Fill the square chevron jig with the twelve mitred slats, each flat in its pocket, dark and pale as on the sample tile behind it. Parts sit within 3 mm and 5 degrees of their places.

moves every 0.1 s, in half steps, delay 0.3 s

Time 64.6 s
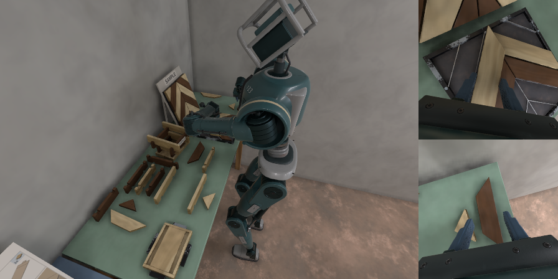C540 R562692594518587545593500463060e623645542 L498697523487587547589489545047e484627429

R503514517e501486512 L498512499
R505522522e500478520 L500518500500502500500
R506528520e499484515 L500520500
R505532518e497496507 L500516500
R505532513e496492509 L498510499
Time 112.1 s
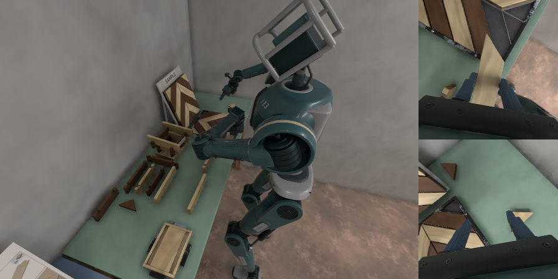C540 R527679589464586535569500572072e610601547 L530689485490593534599510501047e499633401

B488459540
B488459540
B489460540
B489461539
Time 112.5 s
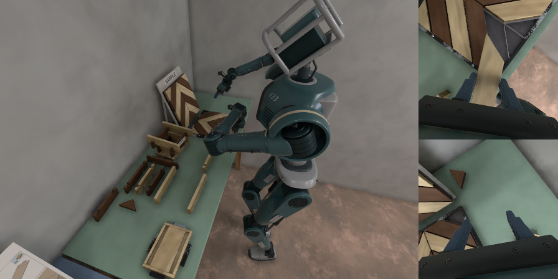C540 R515679597460586530560500580072e603601565 L531689493486593533599510513047e510633406

B489463537
B489464536
B490465534
B490466533
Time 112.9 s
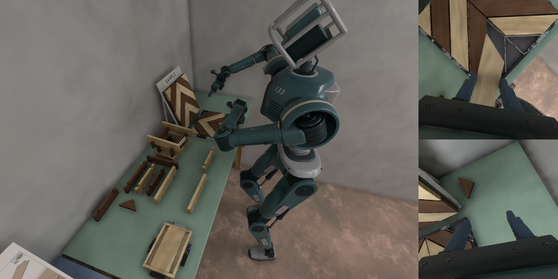C540 R503680603457586526550500586072e594601581 L531689502482593531596510525047e520633413

B491468531
B491471530
B492474527
B492476524
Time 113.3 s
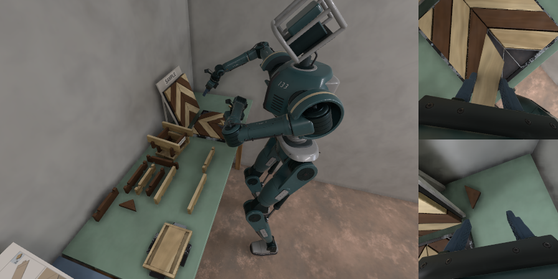C540 R492680607454586521542500591072e585601594 L530689509479593529593510534047e528633419

B493478521
B494480519
B495483517
B496487513
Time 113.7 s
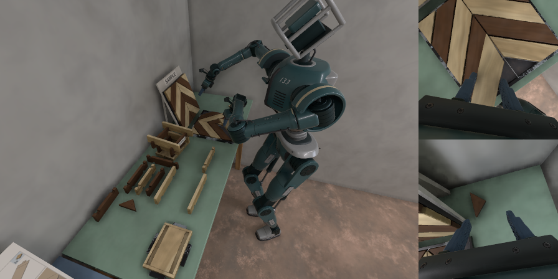C540 R484680609453586518535500594072e578601602 L529689514477593527591510541047e534633424

B497490510
B498493507
B498496504
hold
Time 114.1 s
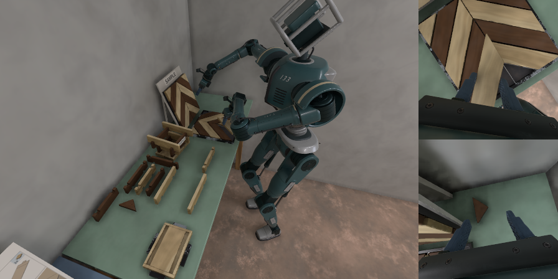C540 R480679610452586516531500595072e573601607 L529689517476593526589510544047e537633428

hold
hold
hold
hold
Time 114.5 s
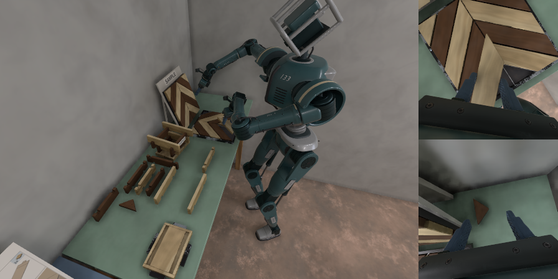C540 R479679610452586515530500595072e572601608 L529689517476593526589510545047e537633428

R493512497 L502522501
R484528492 L502544501
R477548487 L502544501
R477558489 L502530501
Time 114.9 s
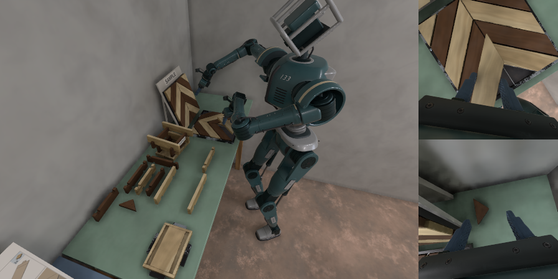C540 R479680610452586515530500595072e572601608 L529691517476594526589510545047e538634428

R482548491498498499500 L502514501
R486532496
R494514499500500500500
R498504499 L500500500
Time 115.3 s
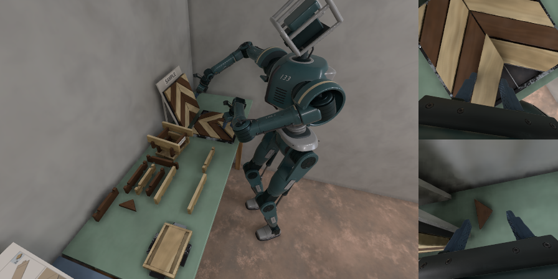C540 R474691608452587515530500596072e564605606 L529698518476594526589510545047e539637429

hold
hold
R494508504500500500504 L500504500
R486516507 L500512500
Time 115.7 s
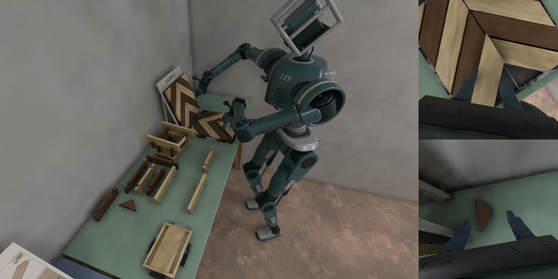C540 R473692608452587515529500596072e562606605 L529698518476593526589510545047e539637429

R481524507 L500520500
R481530507 L500522500
R483534508 L501516498
R487534505 L500508500
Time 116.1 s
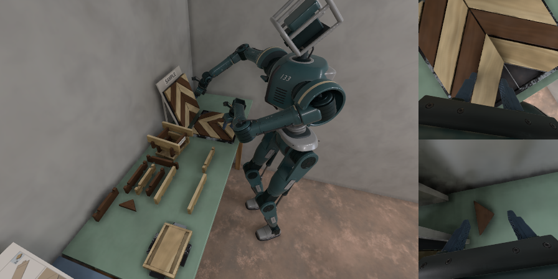C540 R470695609452587515529500596076e559608604 L529700518476594526589510545047e540638429

R490528502 L502504501
R495524502 L504502502
R496514503 L504502502501498498500
R500508500 L500504500503500495500
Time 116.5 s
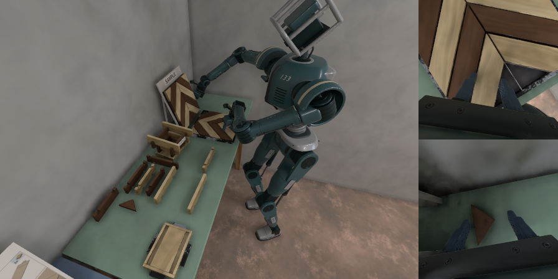C540 R467702610452587515529500596076e555612602 L529702518476594526589510545047e541639429

R500504500
R500502500 L500504500501500498500
hold
hold
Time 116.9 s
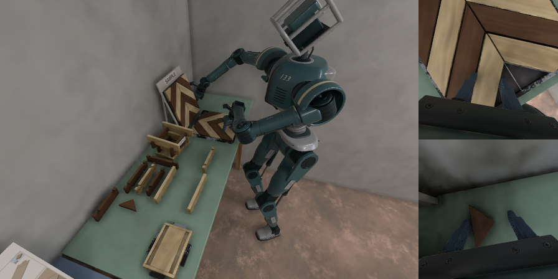C540 R467704610452587515529500596076e554613601 L529703518478594527589508545047e541640429

R500498500
R500496500500500500463 L500502500500500500510
L500502500500500500509
hold
L500502500
hold
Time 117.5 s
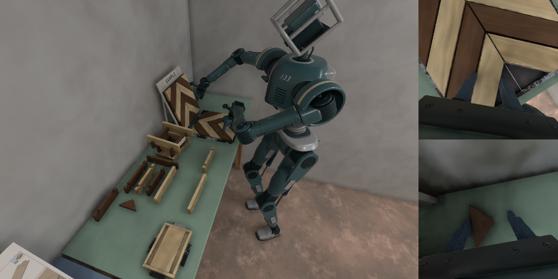C540 R467704610452587515529500596065e554613601 L529703518478594527589507545052e541640429

hold
R500498500 L500500500
R500486500 L500488500
R500472500500500500490 L500474500
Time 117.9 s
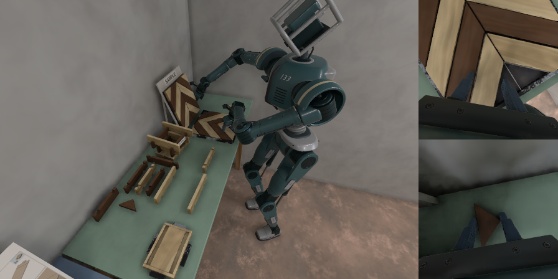C540 R467704610452587515529500596046e554613601 L529703518478594527589508545056e541640429

R500458500 L500464500
R499454502 L500466500
R500468500 L500478500
hold
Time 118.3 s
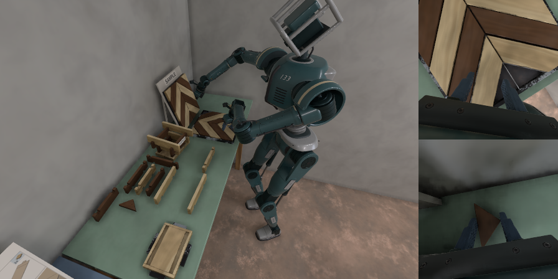C540 R467699610452587515529500596046e556611603 L529698518478594527589508545056e540638428

hold
hold
hold
R522500495 L500478491
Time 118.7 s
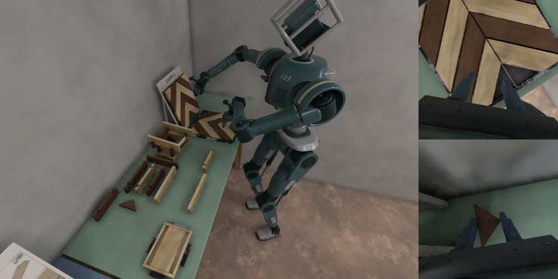C540 R467695610452587515529500596046e557609603 L529696518478594527589508546056e539637428

R548498487 L500456478
R578494480 L498438448500502500500
R593492467498498499500 L497434423498506499500
R599490450497494501500 L494438404498516499500
R593488435496490500500 L495448398499526497500
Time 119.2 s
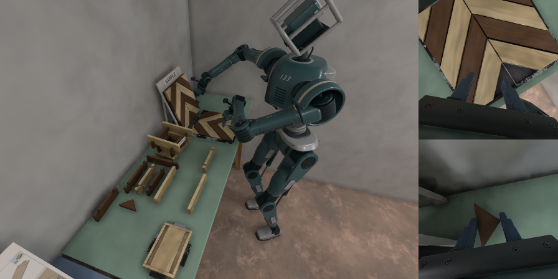C540 R474694608452586515529500596046e564606606 L529690515478594527589507545056e537633423

R573486420494488499500 L495458394499530497500
R552484405493486501500e529490505 L492462390499530497500
R524486394493488501500e504506500 L488468390499528497500
R500486387495488502500 L482474389499526497500
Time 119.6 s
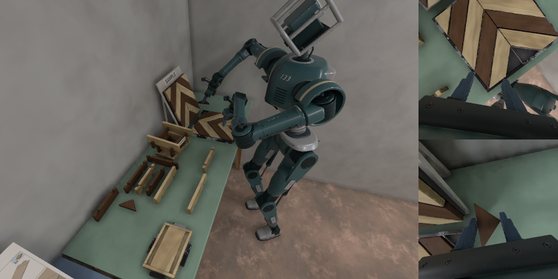C540 R494692597451587511525502597046e577598609 L528677495483594530594507533056e536625400

R483490386496488500500 L475478389499524497500
R469488392496490500500 L474480390499524497500
R458490396496492500500 L480486389496522498500
R451492397496492500500 L488490386498522499500
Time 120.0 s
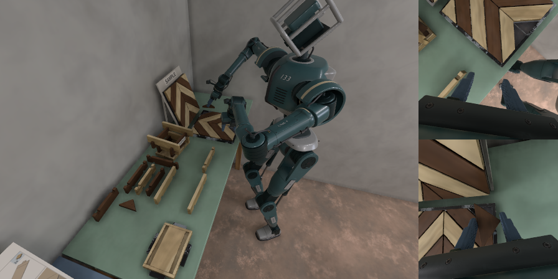C540 R497689574450586503516506599046e573601608 L525671471490594532599506514056e545618377

R448494400497494501500 L497492386498522499500
R446494404497494501500e413534459 L504494385498520499500
R455496423 L510498385498520499500
R466498446 L513500384498522499500
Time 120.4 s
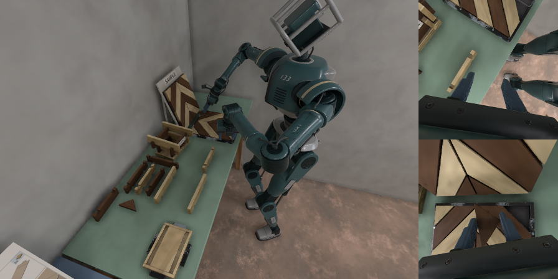C540 R488688552450586497510509599046e557609603 L522668447496595532600505497056e559614360

R484498473 L511502383496524498500e573480459
R495498491 L506506385496524498500e564480468
R500500500 L499508386498522499500
L497512386498524499500
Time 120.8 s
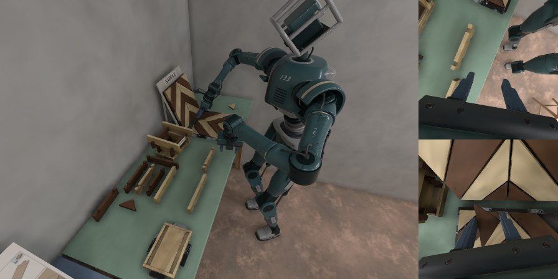C540 R479687537449586495508510599046e546613597 L524667422502595531598504482056e576611349

L496516383498524499500
L495518385496526498500
L494520387496526498500
L494524387496528498500
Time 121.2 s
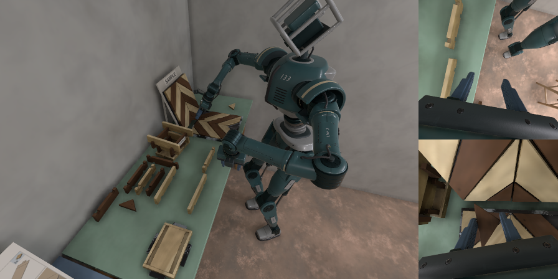C540 R479687537449586495508510599046e545613597 L524669398508595529594503465056e586609345

L494530387496530500500
L493534388497532501500
L494538395496536500500
L495540407496538500500e474504508
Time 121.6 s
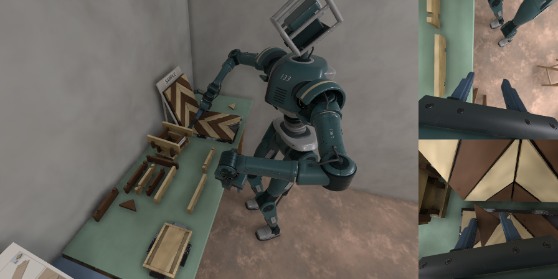C540 R479687537449586495508510599046e545613597 L523674373514596526585501448056e588610345

L496536434496530500500
L496528458497518501500
L500518482497510501500
hold
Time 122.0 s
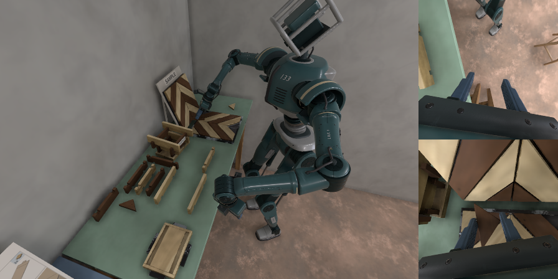C540 R479687537449586495508510599046e546613597 L523681352520596520569500428056e584611346

hold
hold
hold
B500502498
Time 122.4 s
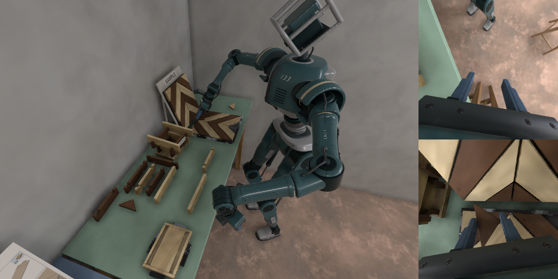C540 R479687537449586495508510599046e546613597 L522685349521596518565500424056e583612346

B501504495
B501507491
B501510488
B502513484
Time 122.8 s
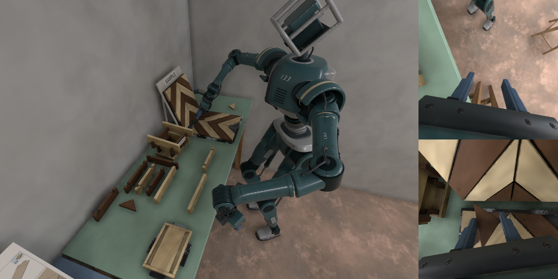C540 R479687537449586495508510599046e546613597 L522684349521596517564500423056e582612346

B503516480
B503518477
B503521474
B504523471
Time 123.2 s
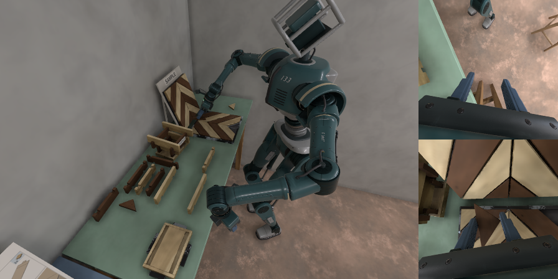C540 R482687537449586498513510599046e552613594 L516684347522596516561500421056e576612342

B504526467
B504528465
B505530462
B506532460
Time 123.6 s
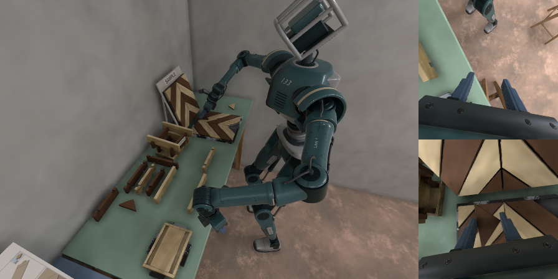C540 R488687538449586502521510597046e562613589 L505684346523596515554500416056e565612335

B506534458
B506535456
B506536454
B507538452
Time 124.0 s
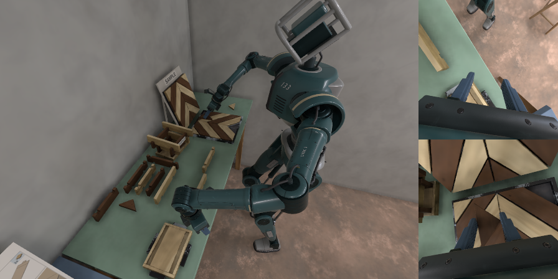C540 R496687538450586508532510594046e575613580 L490685345525596512543500410056e549612328

B507539452
B507540451
B507540450
B508540449
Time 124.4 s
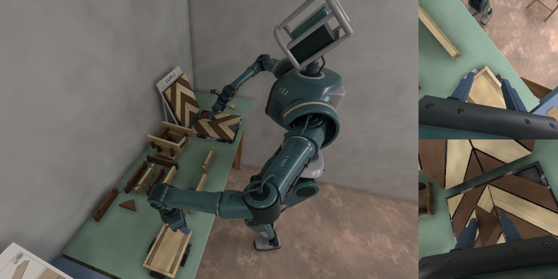C540 R505687537451586515545510589046e590613567 L473684347526596508530500405056e528612321

B508540449
B507540449
B507540450
B507539451
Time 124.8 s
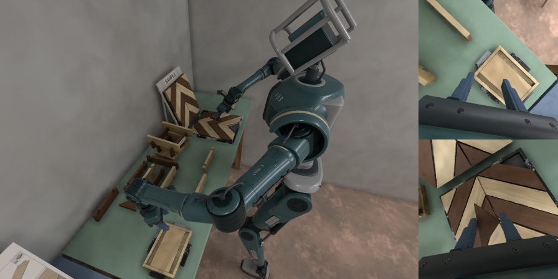C540 R515687535454586522558510581046e603613552 L454684352527596504516500401056e505612318

B507539451
B507538452
B507537453
B506535456
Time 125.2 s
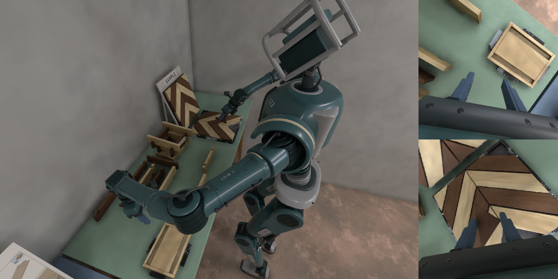C540 R524687531458586528569510571046e614613535 L437685358527596500501500400056e482612318

B506534458
B505532459
B505530462
B505528465
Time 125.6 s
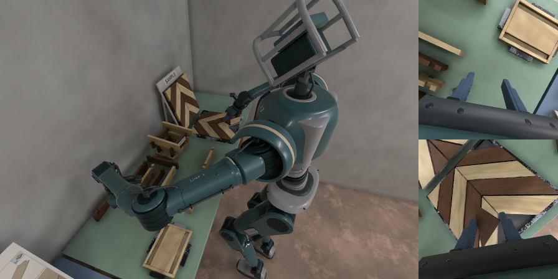C540 R531687526462586534578510561046e621613518 L423684367527596496488500401056e462612321

B505526467
B504524470
B503521473
B503519476
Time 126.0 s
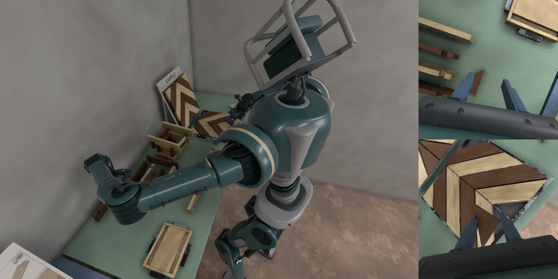C540 R537687522466586538584510553046e625613504 L412685375527596494477500403056e446612325

B502516480
B502513484
L500500500 B501510487
B501508491
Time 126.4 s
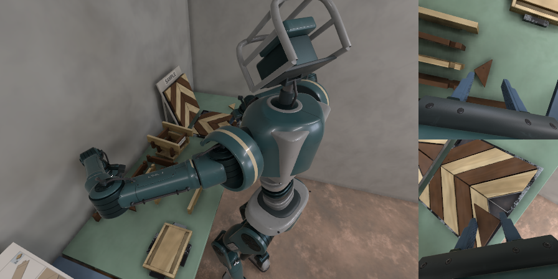C540 R541687519469586540588510546046e627613495 L405685381526596492470500405056e436612329

B501505494
hold
hold
hold
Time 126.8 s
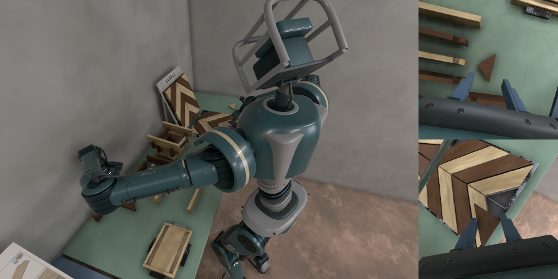C540 R542687517470586541589510544046e628613490 L402685384526596491467500405056e431612331

hold
hold
hold
R498510513 L499518506
R498524528 L499536511500502500500
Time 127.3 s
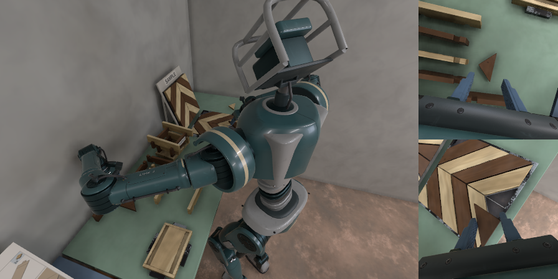C540 R542687517470586541589510544046e628613491 L403685384526596491467500405056e431612331

R496538536500502500500 L499540511
R496544536 L499530506500502500500
R499534526 L501516503
R498522513 L500506500
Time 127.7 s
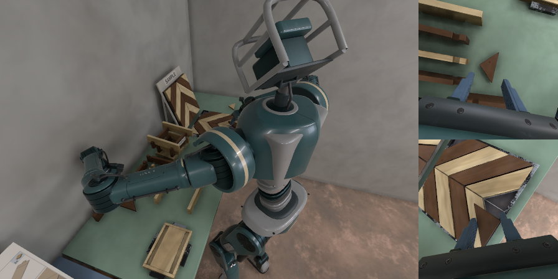C540 R542691522470586541590510543046e626615491 L402690386526596491466500406056e431614334

R500510504
hold
hold
hold
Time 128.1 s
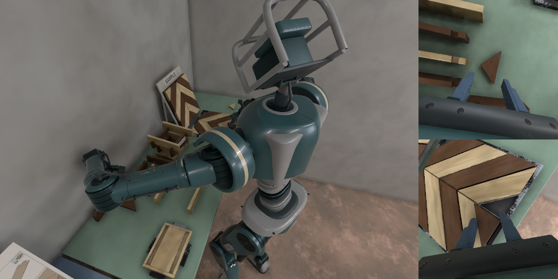C540 R541697526470586541590510543046e624617492 L402692386526596491466500406056e431615335

R503504499499500502500 L499502497513498495500
R503510499499500506500 L503504495524498491500
R503518499 L519500487519498493500
R500522500 L537500487
R500518500 L535526488
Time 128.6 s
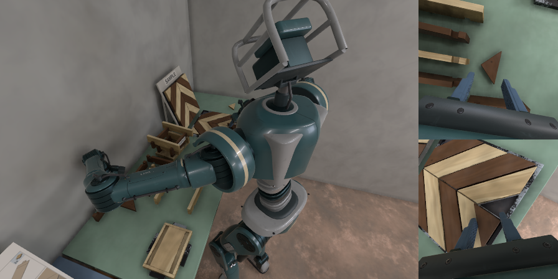C540 R542698526469586541590511543046e624617491 L402693386528596497467506406056e432615331

R500510500 L521556492
R502504501 L511564496
R504502502 L503552499
R504502502 L502532501
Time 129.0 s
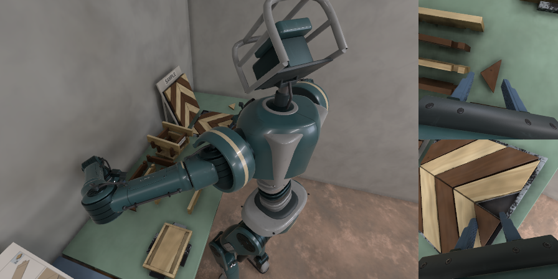C540 R542701526468585541589513543046e624619491 L408696383530595502467512406056e433616326

R502504501501502498500 L501518498
L500508500
R500502500
hold
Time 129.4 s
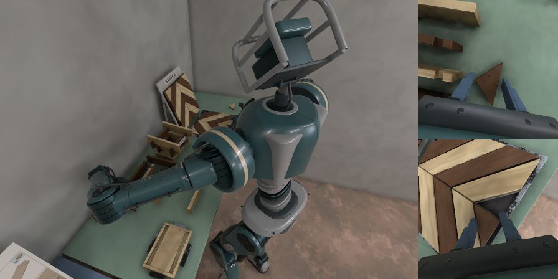C540 R542702526468585541589513543046e624619491 L409706383530595502467512406056e433620328

hold
L499496497488500503500
R502502501500500500514 L498494495477500507500
L498496499481500507500
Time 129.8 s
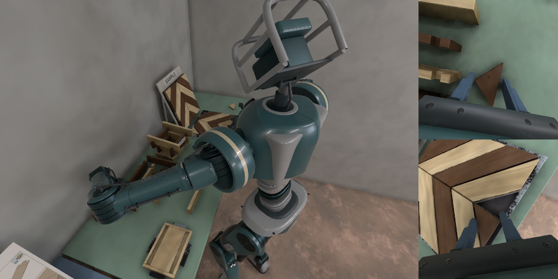C540 R542702526469585542590512543046e623619491 L409707383530595502467512406056e433620329

R502502501
hold
R504500502 L500498500500500500483
R504490502
